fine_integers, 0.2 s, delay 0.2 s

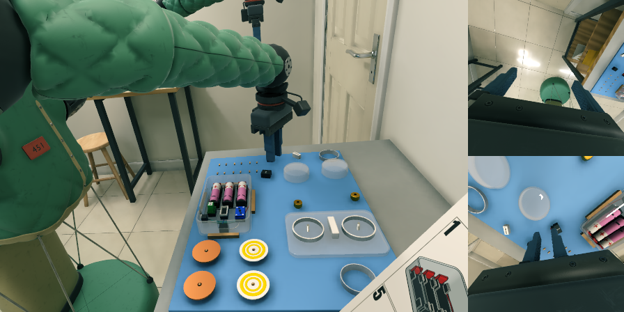R 774 -77 63, -1 0 -100, -57 -82 1, 22. L 762 340 258, 0 0 -100, 0 -100 0, 110. Base. Camera 738 -693 402, -9 87 -48, 99 4 -11
77442,-7653,6339,29922,-9341,-94,2170,76249,33968,25818,31408,-6,-27,11000,0,0,0

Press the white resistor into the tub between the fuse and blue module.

83782,-1031,5842,28453,-13255,43,2170,76300,34034,25756,31397,-6,-34,11000,4,1,-1
